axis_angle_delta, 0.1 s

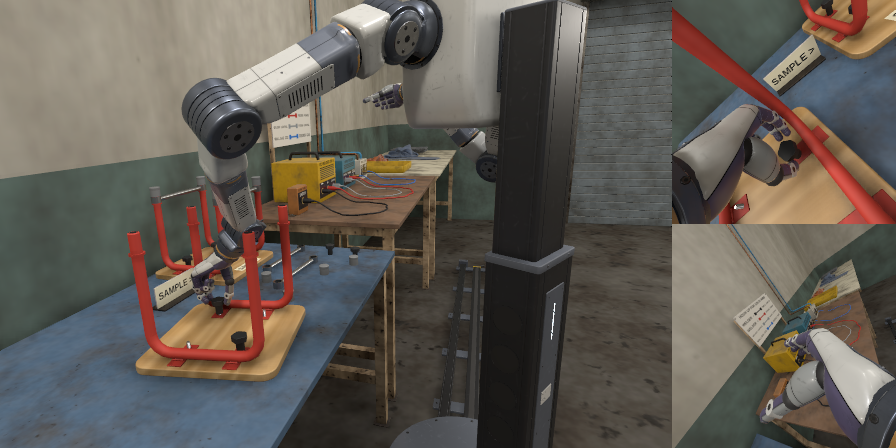R 570 -231 1261, 85 46 -25, 49 -86 11, 96, tips 15 -12 123, 21 106 124, 4 106 125, -13 107 122, -28 104 102. L 436 453 783, 1 0 -100, -87 -49 -1, 40, tips 15 -20 124, 24 -74 125, 6 -74 125, -10 -39 62, -22 -40 57. Base. Camera -479 818 1201, 75 -62 -25, -65 -76 -4

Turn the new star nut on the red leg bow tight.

right position: 0.0 0.0 0.0
left position: 0.0 -0.1 -0.1; rotation: 0.01 0.01 1.00 25.0; thumb: 0.0 0.0 0.0; index: 0.0 0.0 0.0; middle: 0.0 0.1 0.0; ring: 0.0 0.0 0.1; little: 0.0 0.0 0.0
base: 0.0 0.0 0.0
